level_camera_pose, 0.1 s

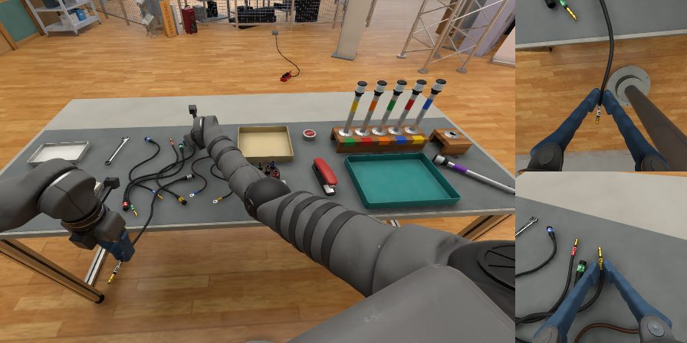R -264 584 720, -44 67 59, 80 0 60, 6. L -326 540 240, 0 100 0, 98 0 -19, 5. Camera 605, 0 72 69, 100 0 0
R434646430456567559580500560006 L418635310500600500598500481005

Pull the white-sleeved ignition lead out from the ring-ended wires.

R434646430456567559580500560000 L418635310500600500598500481000
